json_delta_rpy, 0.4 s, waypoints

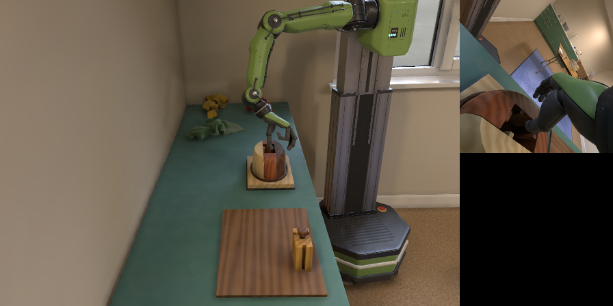R 306 -524 902, 33 -6 -94, 18 98 0, 52, tips 15 13 125, 24 80 125, 7 80 125, -10 40 66. Base. Camera 1604 -892 1547, -89 12 -44, 15 99 -4

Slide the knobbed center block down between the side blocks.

{"arm": {"position": {"x": -0.5, "y": 0.3, "z": 34.4}, "rotation": {"roll": -0.2, "pitch": 0.0, "yaw": -0.1}, "grip": 0.55, "thumb": {"thumb_x": 0.1, "thumb_y": 0.1, "thumb_z": 0.0}, "index": {"index_x": 0.0, "index_y": -0.1, "index_z": 0.0}, "middle": {"middle_x": -0.1, "middle_y": 0.8, "middle_z": 0.0}, "ring": {"ring_x": 0.0, "ring_y": 0.0, "ring_z": 0.1}}, "base": {"forward": -0.1, "left": 0.0, "turn_left": 0.0}}
